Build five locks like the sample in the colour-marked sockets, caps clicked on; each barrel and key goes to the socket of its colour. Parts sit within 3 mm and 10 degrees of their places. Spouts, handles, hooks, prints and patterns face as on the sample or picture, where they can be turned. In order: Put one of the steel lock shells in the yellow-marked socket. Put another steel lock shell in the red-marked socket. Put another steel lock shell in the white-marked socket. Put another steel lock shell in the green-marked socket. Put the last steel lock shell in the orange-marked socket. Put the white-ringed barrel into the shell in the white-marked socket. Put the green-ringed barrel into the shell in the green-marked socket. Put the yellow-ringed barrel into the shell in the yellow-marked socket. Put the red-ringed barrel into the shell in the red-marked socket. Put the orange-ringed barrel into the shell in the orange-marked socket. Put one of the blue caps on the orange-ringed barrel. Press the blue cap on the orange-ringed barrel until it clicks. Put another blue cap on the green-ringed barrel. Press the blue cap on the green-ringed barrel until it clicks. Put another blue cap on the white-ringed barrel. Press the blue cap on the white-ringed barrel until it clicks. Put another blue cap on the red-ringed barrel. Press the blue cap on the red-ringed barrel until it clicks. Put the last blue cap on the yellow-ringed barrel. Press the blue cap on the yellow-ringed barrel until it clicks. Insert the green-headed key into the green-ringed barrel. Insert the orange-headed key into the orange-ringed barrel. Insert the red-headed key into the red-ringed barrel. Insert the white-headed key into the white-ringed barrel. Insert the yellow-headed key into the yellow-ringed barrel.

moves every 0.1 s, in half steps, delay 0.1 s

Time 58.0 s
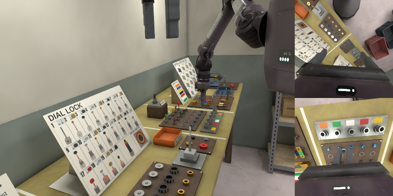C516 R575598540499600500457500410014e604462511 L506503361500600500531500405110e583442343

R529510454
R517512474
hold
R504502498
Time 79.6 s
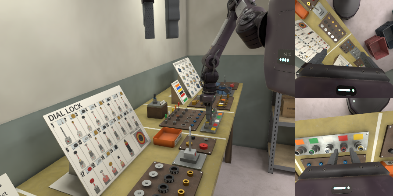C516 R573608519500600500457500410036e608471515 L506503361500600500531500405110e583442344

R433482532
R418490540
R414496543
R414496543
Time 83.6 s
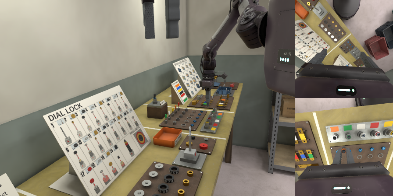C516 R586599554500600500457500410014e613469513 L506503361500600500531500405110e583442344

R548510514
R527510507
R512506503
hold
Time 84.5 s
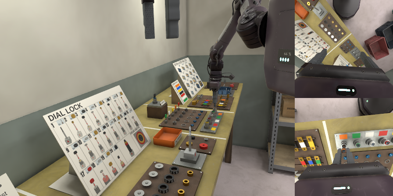C516 R593603557500600500457500410014e613473514 L506503361500600500531500405110e583442344

R500534500
R502528500
R504518498502500500522
R504508498
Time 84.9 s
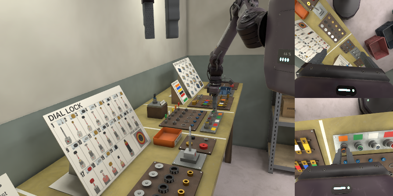C516 R593610557500600500457500410014e612477516 L506503361500600500531500405110e583442344

R502500498500500502500
R502498500
hold
hold
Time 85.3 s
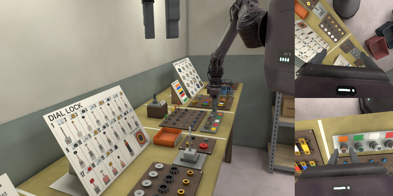C516 R593610557500600500457500410036e612477516 L506503361500600500531500405110e583442344

hold
hold
R498484500500496500500
R489472505500490500500
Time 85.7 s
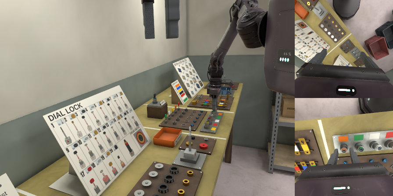C516 R592609557500600500458500409036e612477516 L506503361500600500531500405110e583442344

R464482516500480500500
R441500529500472500500
R433514532500470500500
R443522529500472500500
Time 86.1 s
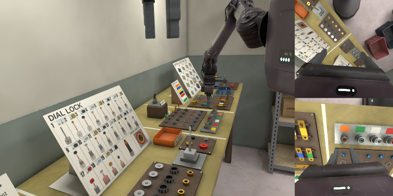C516 R581609562500600500476500403036e604479519 L506503361500600500531500405110e583442344

R464522516500478500500
R487518506502488500500
R498510500502494502500
hold
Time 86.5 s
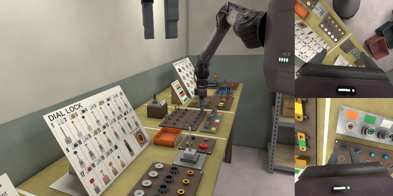C516 R575613565500600500487500401036e598483520 L506503361500600500531500405110e583442343

R504498500500500500500
hold
R502500500
R502510498
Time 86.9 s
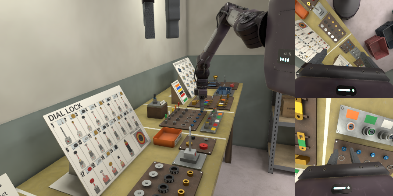C516 R576613565500600500487500401036e598483520 L506503361500600500531500405110e583442344

R504518498
R502516498
R502510498
R502504498
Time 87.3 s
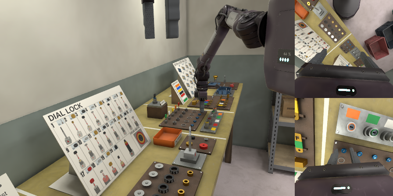C516 R576617565500600500487500401036e597486521 L506503361500600500531500405110e583442344

R504500500
hold
R502498500500500500464
hold
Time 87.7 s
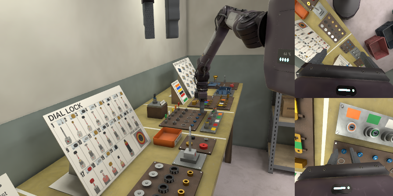C516 R576617565500600500487500401036e597486521 L506503361500600500531500405110e583442344

R502498498
hold
hold
hold
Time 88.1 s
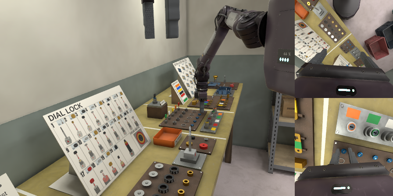C516 R576617565500600500487500401017e597486521 L506503361500600500531500405110e583442344

hold
hold
R502492500500504500500
R502480500500512500500
R504472498500522500500
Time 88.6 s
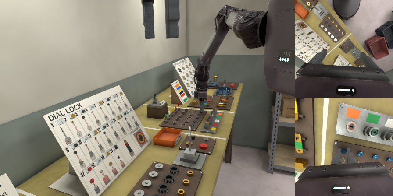C516 R576615565500600500483500402017e598485521 L506503361500600500531500405110e583442344

R503470496500528500500
R505470495500532500500
R508470497500536500500
R509472495500536502500
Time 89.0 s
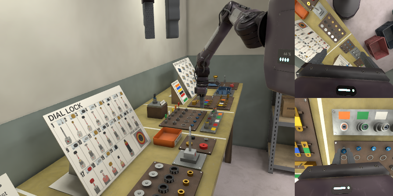C516 R576609564500600500459500409017e603481520 L506503361500600500531500405110e583442344

R511474495500534502500
R517478492498534500500
R519480490498534500500
R523484487500534500500
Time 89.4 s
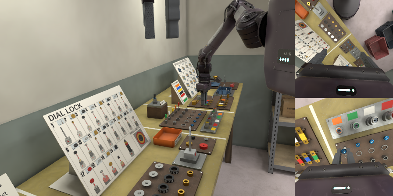C516 R579604563500600500436500423017e609479518 L506503361500600500531500405110e583442344

R527490487500534500500
R527494487500534500500
R527498487500534500500
R527500487500534500500
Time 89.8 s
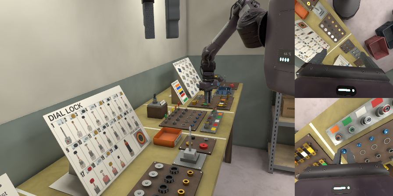C516 R585603560500600500418500442017e615478516 L506503361500600500531500405110e583442344

R527500487500534500500
R526502485500534500500
R528504484500534500500
R525506489500532502500
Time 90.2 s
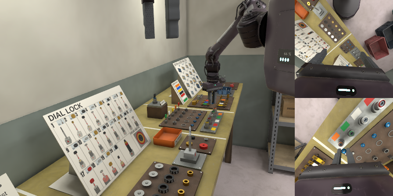C516 R590604558500600500406500466017e621479514 L506503361500600500531500405110e583442344

R517510492500526502500
R511510495500516500500
hold
hold
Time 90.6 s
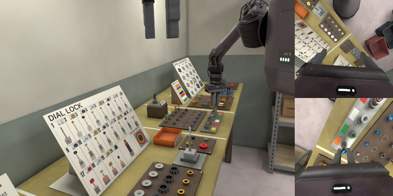C516 R593606557500600500402500479017e624481513 L506503361500600500531500405110e583442344

R502498498500500500500
hold
R504504498
R504516498
R502522498
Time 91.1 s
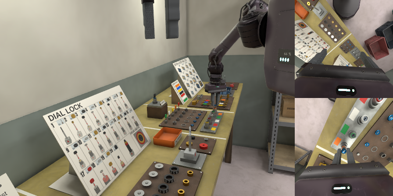C516 R593607556500600500402500479017e624482514 L506503361500600500531500405110e583442344

R502518498
R502510498500500500510
hold
hold
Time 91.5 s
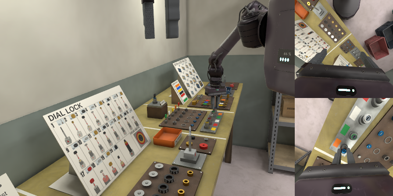C516 R593610556500600500402500479017e623484515 L506503361500600500531500405110e583442344

hold
hold
hold
hold
hold
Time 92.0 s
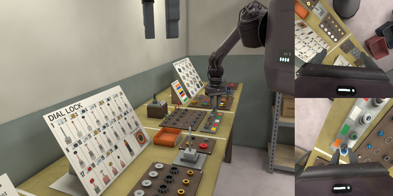C516 R593610556500600500402500479027e623484515 L506503361500600500531500405110e583442344

R502490500
R502484500
R502486498
R502492498
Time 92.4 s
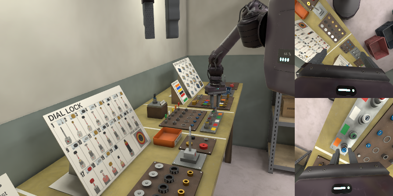C516 R593608556500600500402500479027e623482514 L506503361500600500531500405110e583442344

hold
hold
R502498498500500500473
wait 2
R504498500
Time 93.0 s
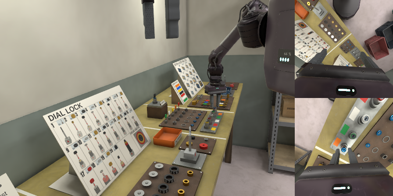C516 R593608556500600500402500479027e623482514 L506503361500600500531500405110e583442344

hold
hold
hold
hold
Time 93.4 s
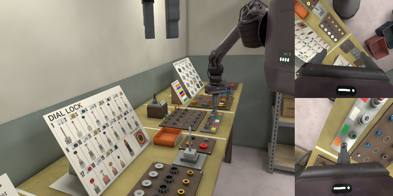C516 R593608557500600500402500479000e623482514 L506503361500600500531500405110e583442344

R502500498
R502508498
R502516498
R502520500
R502526498
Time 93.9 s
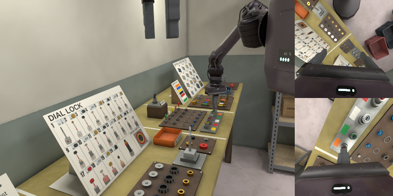C516 R593609556500600500402500479000e623484515 L506503360500600500531500405110e583442344

R502528498
hold
hold
R502510500498496500536
